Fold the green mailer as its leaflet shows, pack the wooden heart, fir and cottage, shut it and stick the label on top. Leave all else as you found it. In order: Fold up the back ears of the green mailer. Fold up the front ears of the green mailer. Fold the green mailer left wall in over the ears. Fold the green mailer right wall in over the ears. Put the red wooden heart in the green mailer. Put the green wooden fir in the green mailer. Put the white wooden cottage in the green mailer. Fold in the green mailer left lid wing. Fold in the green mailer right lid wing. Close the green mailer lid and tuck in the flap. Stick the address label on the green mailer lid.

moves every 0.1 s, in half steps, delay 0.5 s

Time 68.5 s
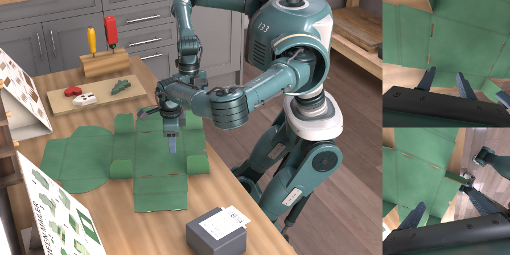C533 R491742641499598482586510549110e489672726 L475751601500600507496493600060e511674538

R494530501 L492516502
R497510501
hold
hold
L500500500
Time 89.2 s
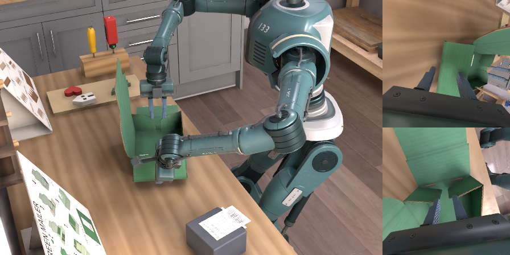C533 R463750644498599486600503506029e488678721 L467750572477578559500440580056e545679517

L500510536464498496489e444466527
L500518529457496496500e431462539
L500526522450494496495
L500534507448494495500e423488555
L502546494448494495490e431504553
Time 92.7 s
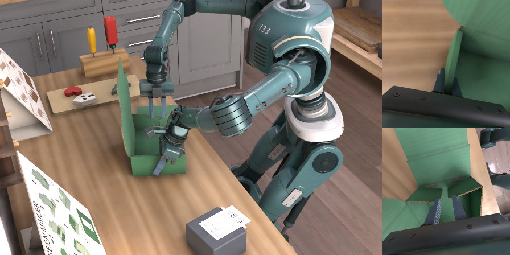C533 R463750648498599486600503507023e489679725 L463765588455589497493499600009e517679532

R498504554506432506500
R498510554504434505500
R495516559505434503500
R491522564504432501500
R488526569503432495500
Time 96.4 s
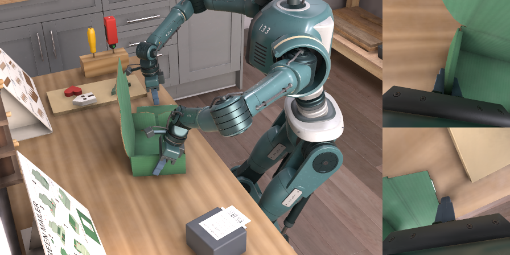C533 R459767695510600501494500600000e499686747 L463765588455589497493499600009e517679532

R499484490496500536500
R499472487497500527500
R498462482496498517500e508476513
R499462476479498506500
R499466468458496498513
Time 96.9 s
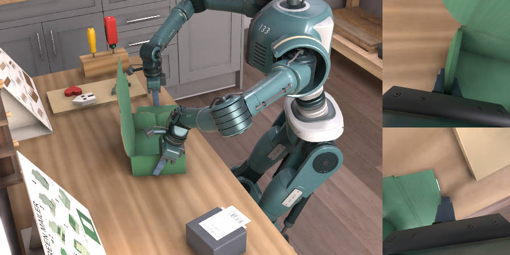C533 R459767693497600501494499600000e501685751 L463765589455589497493499600009e517679532

R498474463447494496500
R499476454446492498525
R499480440452492497500
R498478438459496497519
R497476436463496497500
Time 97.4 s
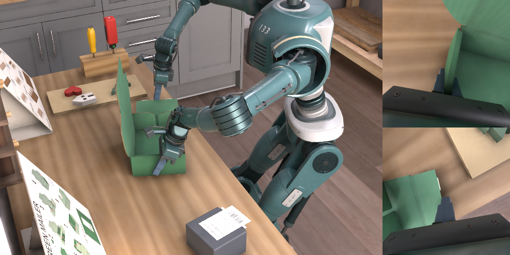C533 R459758690479597491494508600000e507681758 L463765589455589497493499600009e517679532

R498484431468496498518
R498494431474498500500
R498502434481500500517
R498504438493500500500e471502471
R498506441504500501507
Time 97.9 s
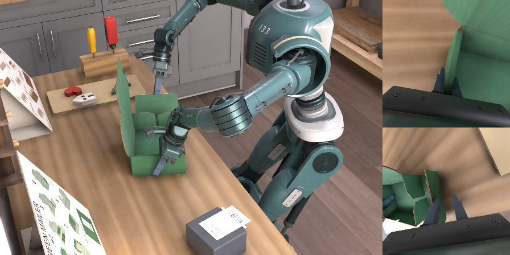C533 R460751678483585451490548587038e513686763 L463766589455589497493499600009e517679532

R499506447514500500500
R500506450521502497495
R500508457529502500500
R500512464535504502491
R500520471542504502500
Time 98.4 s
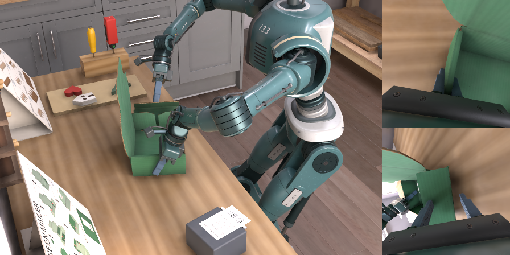C533 R460749662484576437489562578068e506688757 L463766589455589497493499600009e517679532

R498526477549504501495
R497534486552504501500
R496540499552506501491e467482401
R496542509547506502500e478488414
R495542516539504502489
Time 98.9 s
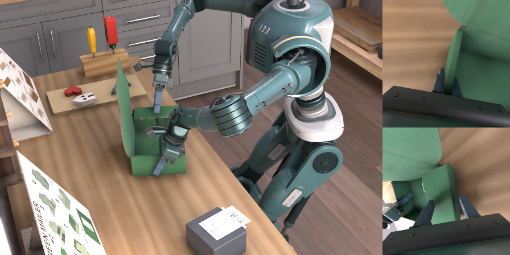C533 R461750650482589458490541591057e494682740 L463766588455589497493499600009e517679532

R492534512524502504500
R491528511511502509488
R489520509500500514500
R486514507493498517490
R484510506493498517489
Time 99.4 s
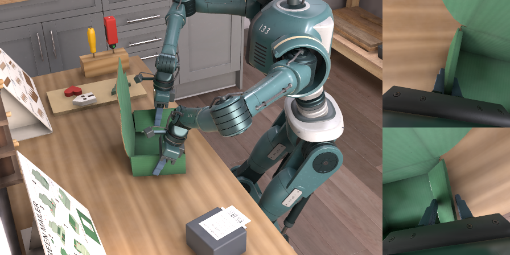C533 R462759649479598500494498600039e487679716 L463766589455589497493499600009e517679532

R483508503492498519491
R482508502492500519500
R482508502492500519495
R483508503496500514500
hold
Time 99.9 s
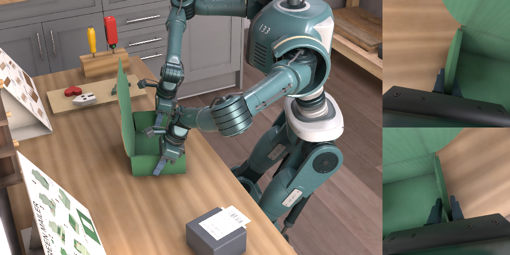C533 R461762650468595503495495600016e487679717 L463766589455589497493499600009e517679532

hold
hold
hold
R489518502
R489528502
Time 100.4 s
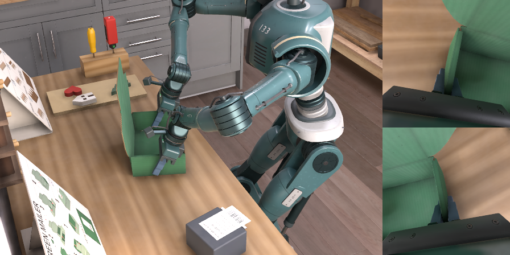C533 R459762650456590496494501600009e487680720 L463766588455589497492500600009e516679532

R489536502
R491544503
R492548502
R493550503499500497503
R493550503501500496497
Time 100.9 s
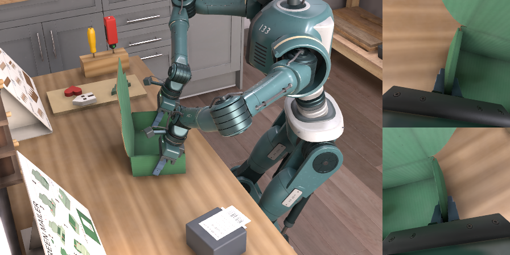C533 R459762650455589497494500600009e487680720 L463766588455589497492500600009e516679532

R493544503499500497496
R491540503
hold
R491540503501500503500
R489538502501500503497
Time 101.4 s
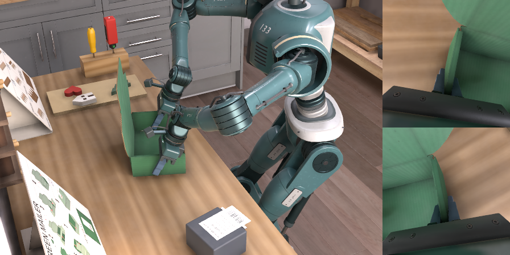C533 R458765650454589496493501600012e487682719 L463766588455589497492500600009e516679532

hold
hold
hold
R489520502 L498520496
R487506501498498503500 L501506496501498503500
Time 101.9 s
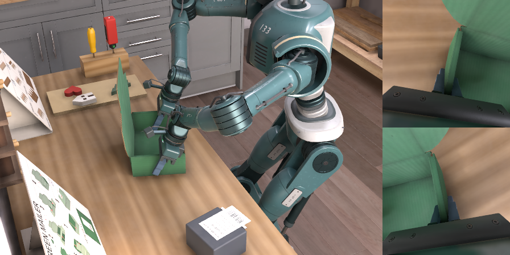C533 R459765650456590497494501600009e487682719 L463766588455589497492500600009e516679532

R475502498498486503500 L512502496501488503500
R463502495499474504500 L527502499501474503500e496504502
R453502491499462504500 L544502505501462503500
R446504484499452502500 L556504510502452501500
R442506476499448502500 L557504516502448501500
